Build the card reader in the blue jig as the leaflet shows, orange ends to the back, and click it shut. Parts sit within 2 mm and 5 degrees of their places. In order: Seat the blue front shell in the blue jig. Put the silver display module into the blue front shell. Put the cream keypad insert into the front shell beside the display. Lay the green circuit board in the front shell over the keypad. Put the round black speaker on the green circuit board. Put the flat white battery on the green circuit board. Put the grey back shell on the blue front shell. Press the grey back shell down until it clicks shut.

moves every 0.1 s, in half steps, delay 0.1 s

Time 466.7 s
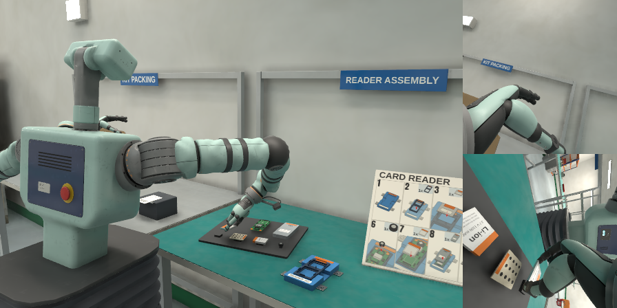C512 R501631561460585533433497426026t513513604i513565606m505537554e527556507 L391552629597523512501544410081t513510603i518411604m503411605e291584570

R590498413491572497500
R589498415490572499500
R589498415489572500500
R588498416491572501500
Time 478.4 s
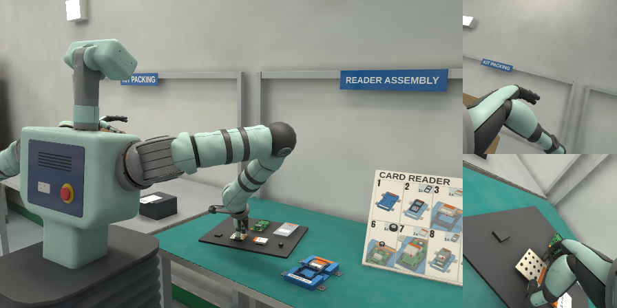C512 R506639563500600500536500593025t513513591i513565591m505537556e529544497 L391552629597523512501544410081t513510603i518411604m503411605e291584570

R519436471509484475500e505464449
R534434444514470458500
R552450418513454445500m500500498e507494371
R565468404507448443500e496502348
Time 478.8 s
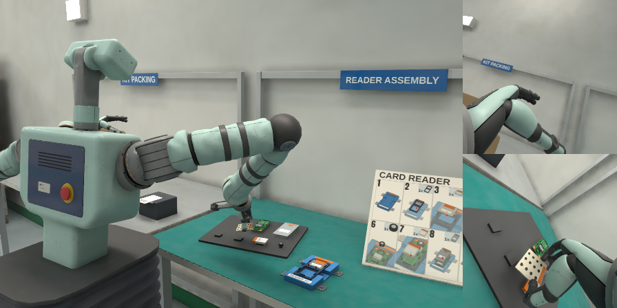C512 R513628555522597510518486598025t513513591i513565591m505537555e530538486 L391552629597523512501544410081t513510603i518411604m503411605e291584570

R573480400501448449500e477498346
R575488401492446463500
R576498404482448479500
R569502412479452493500
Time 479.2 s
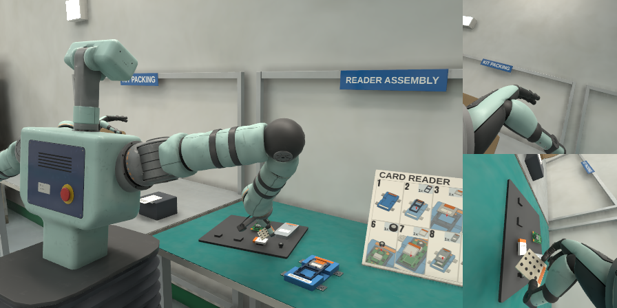C512 R530624534546586523473489596025t513513591i513565591m505537553e526537453 L391552629597523512501544410081t513510603i518411604m503411605e291584570

R559504429481460506500
R551508439481466512500
R551516437476466519500
R560528430472458533500
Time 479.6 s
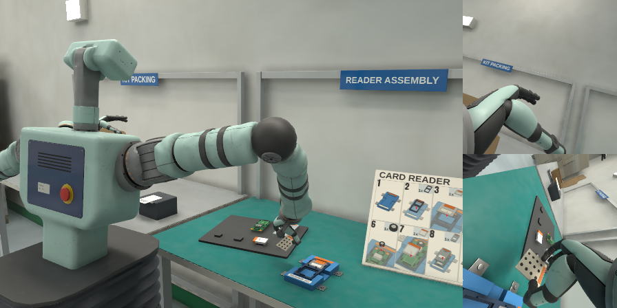C512 R544627516532592521442502581025t513513591i513565591m505537553e521536442 L391552629597523512501544410081t513510603i518411604m503411605e291584570

R562536431473458541500
R546542453481470536500
R526542475490482524500
R508528490494492511500
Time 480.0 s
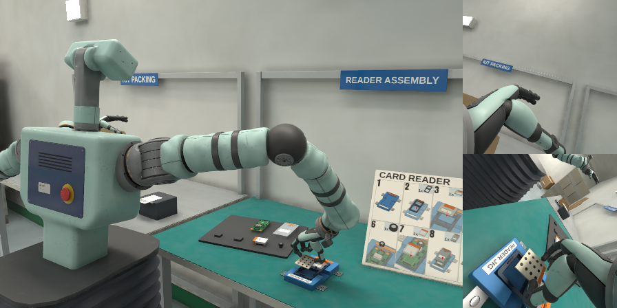C512 R554636505504599512424495565025t513513591i513565591m505537553e529543458 L392552629597523512501544410081t513510603i518411604m503411605e291584570

R499512497
R496502499
hold
hold
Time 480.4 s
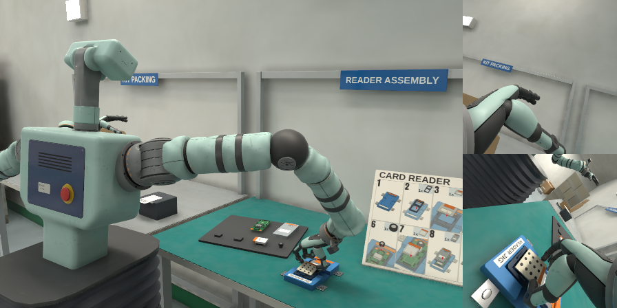C512 R554638505503599511424495564025t513513591i513565591m505537553e529544459 L391552629597523512501544410081t513510603i518411604m503411605e291584570

hold
R500498500
hold
R498498499501502496500
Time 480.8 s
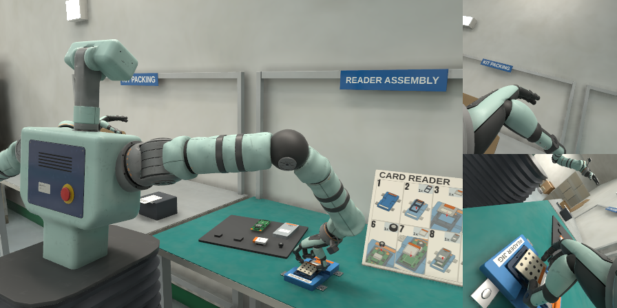C512 R554638505503599511424495564025t513513591i513565591m505537553e530544460 L391552629597523512501544410081t513510603i518411604m503411605e291584570

R500500500502502494500
R500502500
R498502499
R499502497
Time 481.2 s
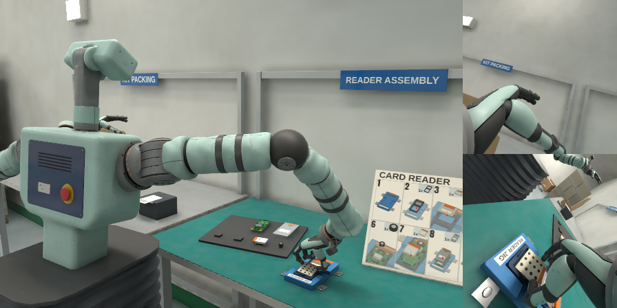C512 R554639505505599512424496565025t513513591i513565591m505537553e529544459 L391552629597523512501544410081t513510603i518411604m503411605e291584570

R498500495
R497500497497500503500
R498502499492500504500
hold
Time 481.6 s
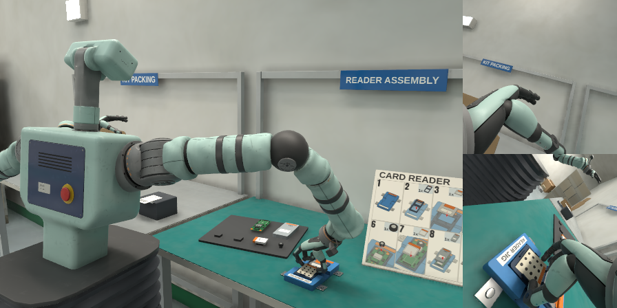C512 R554640504504600509424497565025t513513591i513565591m505537553e530545460 L391552629597523512501544410081t513510603i518411604m503411605e291584570

R498498499
hold
hold
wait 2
R498496499
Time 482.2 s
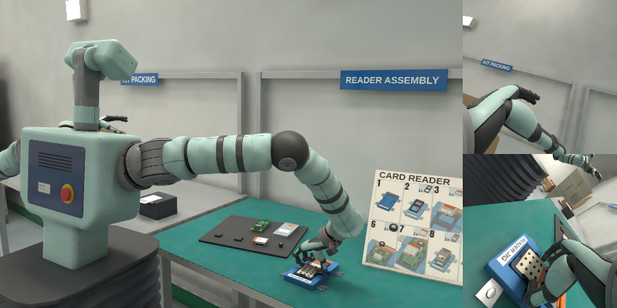C512 R554640504504600508424497565025t513513591i513565591m505537553e530545461 L391552629597523512501544410081t513510603i518411604m503411605e291584570

R497496501
hold
hold
Rt501506498i501495499m500501499
Rt500503499i500498500
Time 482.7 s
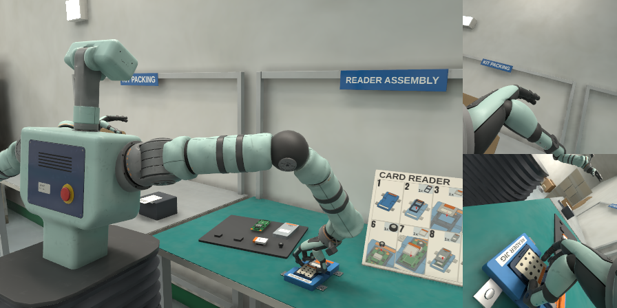C512 R554640505504600508424497565025t513513591i513565591m505537553e530545461 L391552629597523512501544410081t513510603i518411604m503411605e291584570

Rt500499500i500501500m500499500
Rm500499501
Rt499497501i500502500
Rt499495502i499505502m500500503
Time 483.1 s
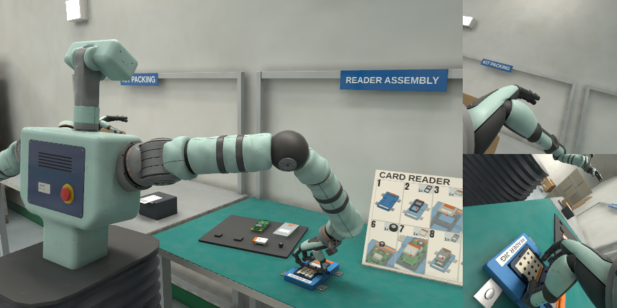C512 R554640505504600508424497565027t513512591i513566592m505537553e530545461 L391552629597523512501544410081t513510603i518411604m503411605e291584570

Rm500500505
Rt500497501m500499506
Rm500500505
hold
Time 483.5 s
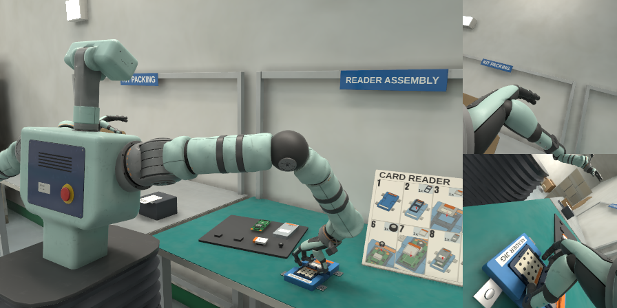C512 R554640505504600508424497565033t513508593i512570594m505536559e530545461 L391552629597523512501544410081t513510603i518411604m503411605e291584570

Rt500499500
Rm500500501
hold
Rt500500499i500500499m500500501
R496488499t500501499m500500501
R496476499
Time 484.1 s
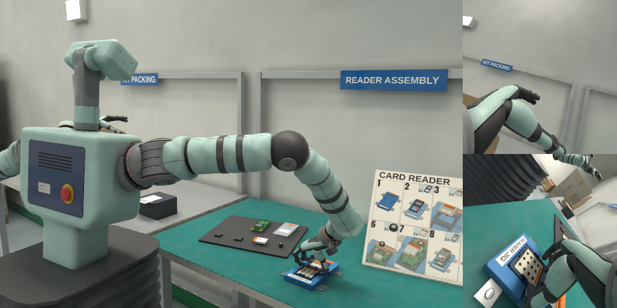C512 R554640505504600508424497565034t513507592i512570593m505536561e530545461 L391552629597523512501544410081t513510603i518411604m503411605e291584570

R494462511505486493500
R489450526512466485500
R482454545514446477500
R476466562513430469500
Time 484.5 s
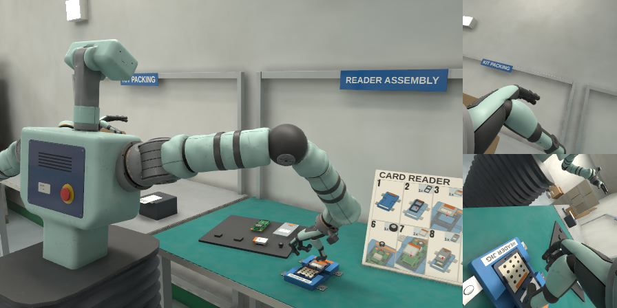C512 R552631511511598517411502545033t513508592i512570593m505536562e528540458 L391552629597523512501544410081t513510603i518411604m503411605e291584570

R474476569509422463500
R473480571504420463500
R471484570498422463500
R473486571492424461500
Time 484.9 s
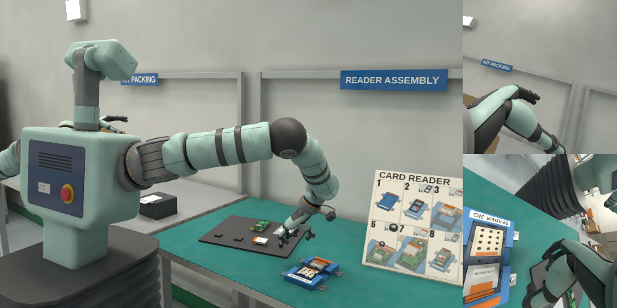C512 R547627525522593530403525494033t513508592i512571593m505536562e529538464 L391552629597523512501544410081t513510603i518411604m503411605e291584570

R475488572486424461500
R475490572481426464500e497476601
R475494572478428467500
R474494574475428468500
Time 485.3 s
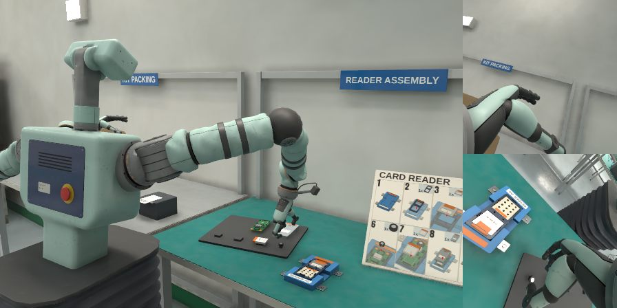C512 R541625543529589535439545435033t513508592i512571593m505536562e529533488 L391552629597523512501544410081t513510603i518411604m503411605e291584570

R475496572472428471500
R477498572471428473500e465504613
R477500572468428476500e456512609
R477502572466428482500
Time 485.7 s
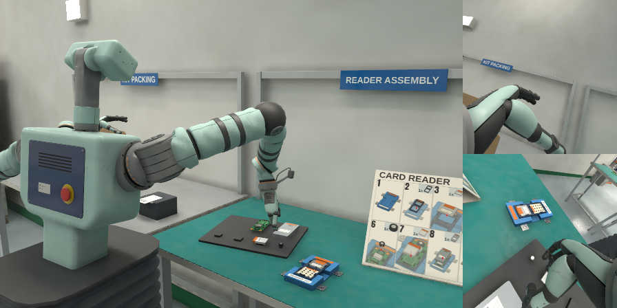C512 R536626560529591531494534406033t513508592i512571593m505536562e521533513 L391552629597523512501543410081t513510603i518411604m503411605e291584570

R476502574466424488500e446522594
R477508572465424492500e444534587
R479512573465422498500
R479514573465420505500e450536559
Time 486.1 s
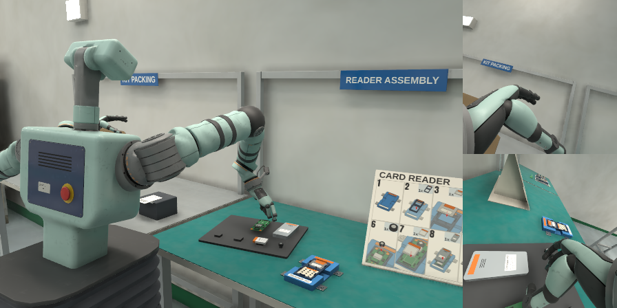C512 R530628577519596519551507414033t513508592i512571593m505536562e508538532 L391552629597523512501544410081t513510603i518411604m503411605e291584570

R482514570468422512500e462538542
R486516565471428517500e469538529
R490520547480444516500
R495524528489464513500
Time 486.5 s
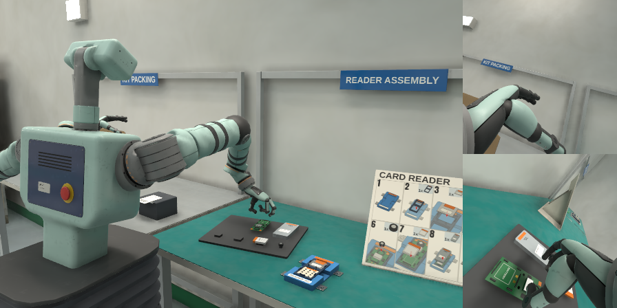C512 R526632591503600502587498451033t513508592i512571593m505536562e500546539 L391552629597523512501544410081t513510603i518411604m503411605e291584570

R499520510495482507500
R500510500
R501504496
hold
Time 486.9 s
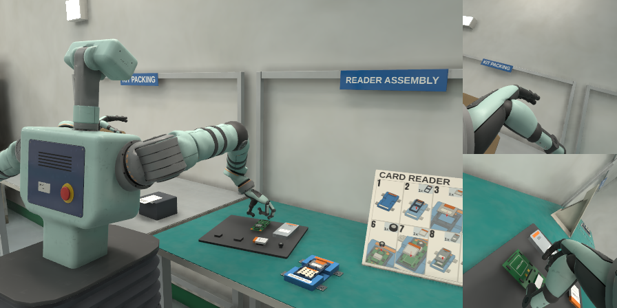C512 R525635592500600500591500458033t513508592i512571593m505536562e500549540 L391552629597523512501544410081t513510603i518411604m503411605e291584570

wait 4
R501496496
hold
R501498496
R501498496
hold
R501500496
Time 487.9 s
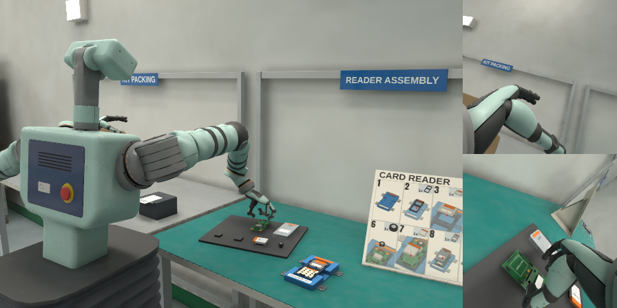C512 R526635592500600500591500458033t513508592i512571593m505536562e500549540 L391552629597523512501544410081t513510603i518411604m503411605e291584570

R501512496
R501522498
R501526498
R501522496
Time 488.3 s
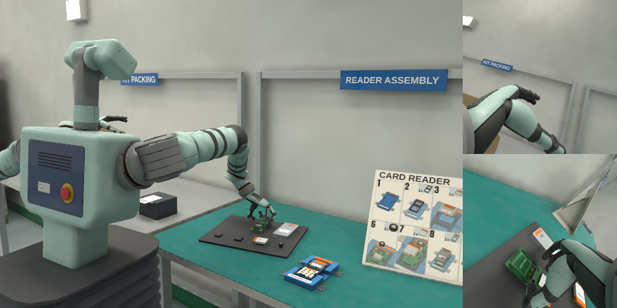C512 R526639592500600500591500458033t513508592i512571593m505536562e500552540 L391552629597523512501544410081t513510603i518411604m503411605e291584570

R499514496
R499506497
hold
hold
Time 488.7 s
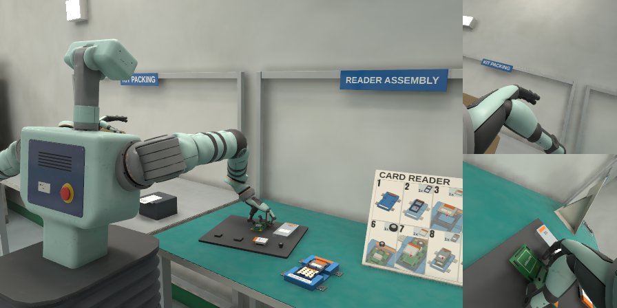C512 R526642592500600500591500458033t513508592i512570593m505536562e499555541 L391552629597523512501544410081t513510603i518411604m503411605e291584570

R501498496i500499499
Rt501505499i501495499
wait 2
Rt500505500i500495500
Rt499502499i500498499
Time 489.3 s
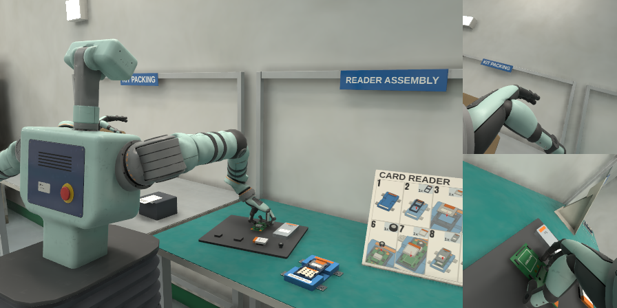C512 R526642592500600500591500458026t514513591i513566592m505536562e499555541 L391552629597523512501544410081t513510603i518411604m503411605e291584570

Rt500504499i501496499m500500498
Rm500500497
Rt501505499i501495499
Rt500504499i500496499m500500497
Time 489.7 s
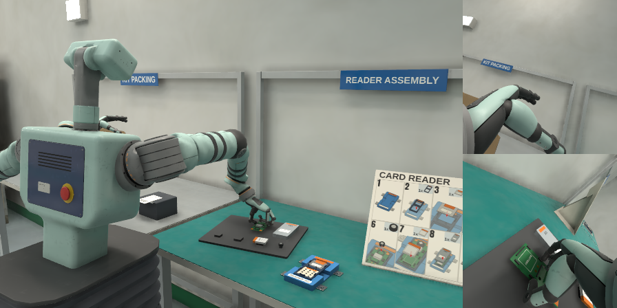C512 R526642592500600500591500458025t513513591i514565591m505536560e499555541 L391552629597523512501544410081t513510603i518411604m503411605e291584570

Rm500500497
hold
R499488497
R499474496
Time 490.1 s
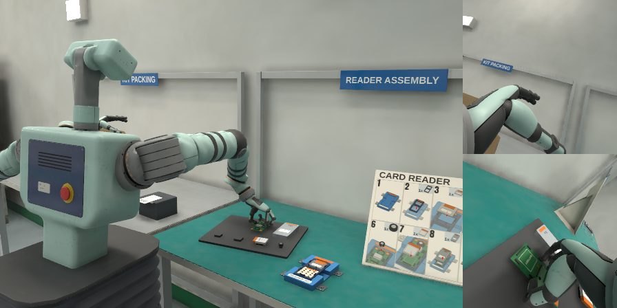C512 R526642592500600500591500458025t514514590i513566591m505536557e499555541 L391552629597523512501544410081t513510603i518411604m503411605e291584570

R503454484505512498500
R509436469512530491500
R513438451520550484500
R517454432530570481500
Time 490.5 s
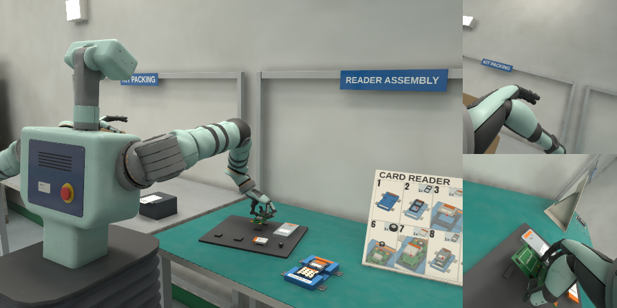C512 R528630587508599509580499440025t514514590i513566592m505536556e503543537 L391552629597523512501544410081t513510603i518411604m503411605e291584570

R521470421535580485500
R524482419537582492500
R523486421537582498500
R523488421537582504500
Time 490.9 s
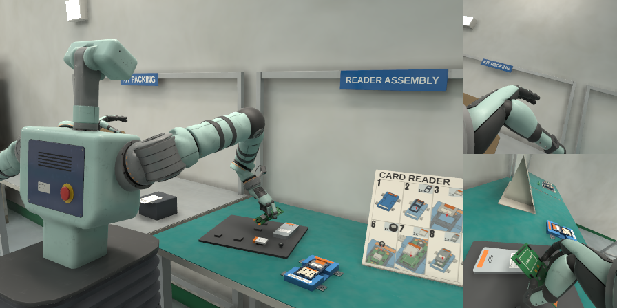C512 R532626573524594524539514409025t514514590i513566592m505536556e512538528 L391552629597523512501544410081t513510603i518411604m503411605e291584570

R523490421537580511500
R525492422535578514500
R525494422534576518500
R525496422533574522500
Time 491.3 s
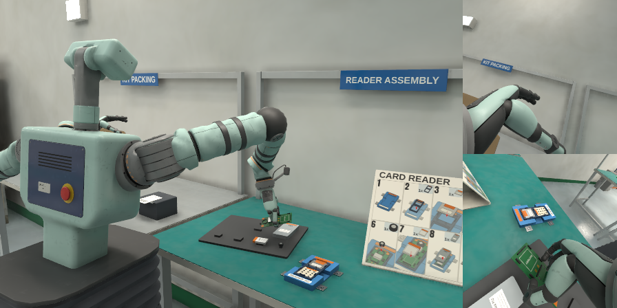C512 R538624554534588533473543414025t514514590i513566592m505536556e527536501 L391552629597523512501544410081t513510603i518411604m503411605e291584570

R527498423529574527500
R526500424526574530500
R526502426522574533500
R526504426518574534500
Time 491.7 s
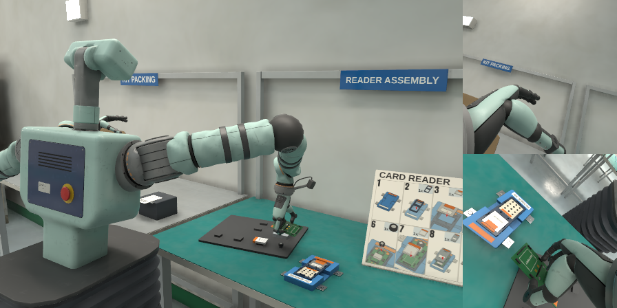C512 R544624540534589531428546448025t514514590i513566592m505536556e531539482 L391552629597523512501544410081t513510603i518411604m503411605e291584570

R525506428513576536500
R525508428508578537500
R527508429502578537500
R527510429497578539500
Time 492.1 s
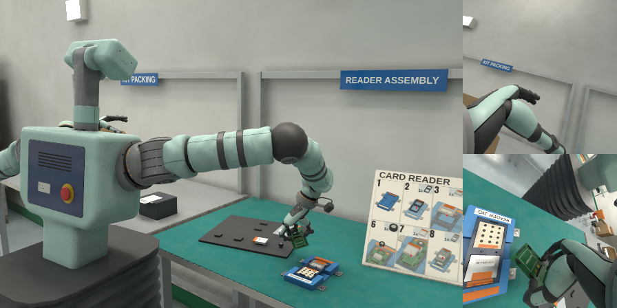C512 R550626524524595521403524503025t514514590i513566592m505536556e530541465 L391552629597523512501544410081t513510603i518411604m503411605e291584570

R524518432491578537500
R524526436486574533500e500512494
R519534452487556525500e504516506
R510540472488534515500e507526509
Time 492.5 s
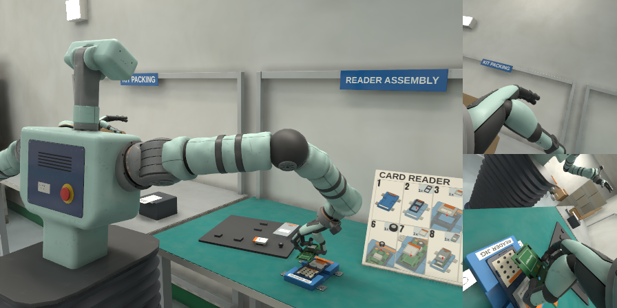C512 R555633508504600503419501559025t514514590i513566592m505536556e530545459 L391552629597523512501544410081t513510603i518411604m503411605e291584570

R503534484493518508500e505524510
R500518494
R498506499
hold
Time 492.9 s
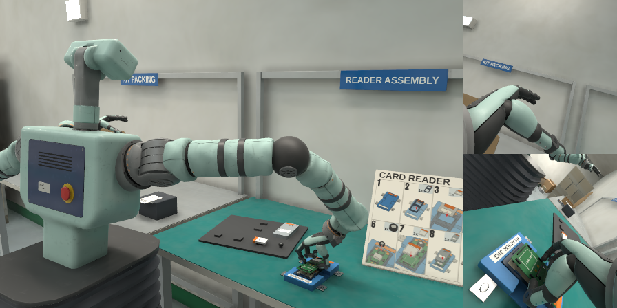C512 R556638506500600500424500565025t514514590i513566592m505536556e530548461 L391552629597523512501544410081t513510603i518411604m503411605e291584570

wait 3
R498496499
R496496501
hold
hold
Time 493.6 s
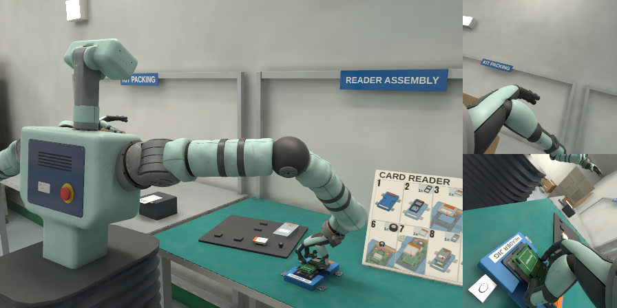C512 R556639506500600500424500565025t514514590i513566592m505536556e530548461 L391552629597523512501544410081t513510603i518411604m503411605e291584570

R500498500504498501500
R500502500508494501500
R501504498
R499504497
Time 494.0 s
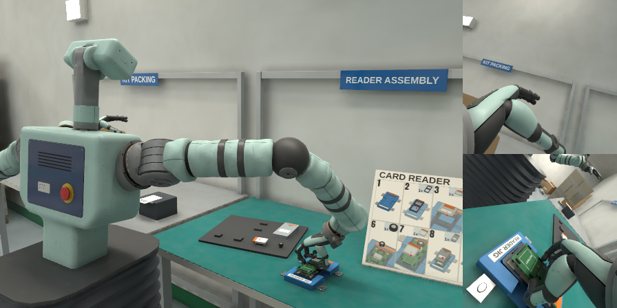C512 R556639507500600503422498563025t514514590i513566592m505536556e531550461 L391552629597523512501544410081t513510603i518411604m503411605e291584570

R498502499502500501500
hold
hold
Rt500502500i501496499
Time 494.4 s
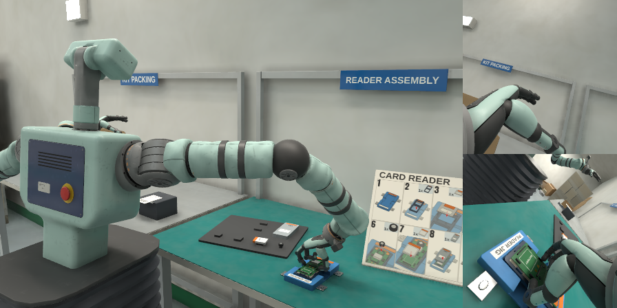C512 R556640507499600504422497563025t514514590i513566592m505536556e531550461 L391552629597523512501544410081t513510603i518411604m503411605e291584570

Rt500501500i500499500
Rt500499500i500501500
Rt499499500i500502500
Rt499498500i500503500
